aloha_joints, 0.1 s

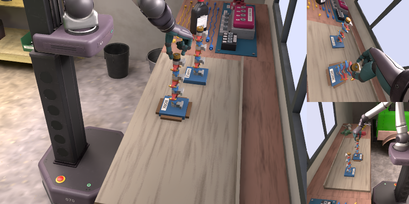R joints 57 27 31 105 32 46 -97, 483 -125 276, 0 0 -100, 69 72 0, 21, tips 14 22 124, 15 72 125, 6 43 72, -10 40 64, -22 40 56. Torso joints 705. Base. Camera 662 -1207 864, -19 78 -59, 97 24 0
[0.987, 0.468, 0.547, 1.830, 0.552, 0.803, -1.686, 0.22, 0.014, 0.022, 0.124, 0.015, 0.072, 0.125, 0.006, 0.043, 0.072, -0.010, 0.040, 0.064, -0.022, 0.040, 0.056, 0.705, 0.000, 0.000, 0.000]

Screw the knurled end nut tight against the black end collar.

[0.933, 0.619, 0.562, 1.612, 0.350, 1.152, -1.946, 0.22, 0.014, 0.022, 0.125, 0.015, 0.072, 0.125, 0.006, 0.044, 0.074, -0.010, 0.040, 0.066, -0.021, 0.040, 0.057, 0.705, 0.000, 0.000, 0.000]
